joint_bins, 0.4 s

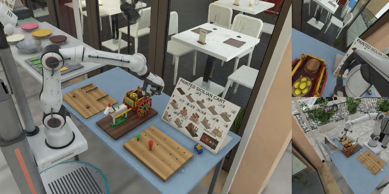R joints 23 2 102 -4 53 -35, 596 -172 174, -10 0 -100, 99 -13 -10, 2, tips 24 50 155, 26 81 156, 9 64 89, -15 61 79, -31 59 72. Torso joints 386. Base. Camera -170 -1114 1048, 50 64 -59, 80 -59 3

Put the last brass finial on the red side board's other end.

102 135 125 112 121 162 0 128 128 128 128 128 128 128 128 128 128 128 128 128 128 128 128 128 128 128
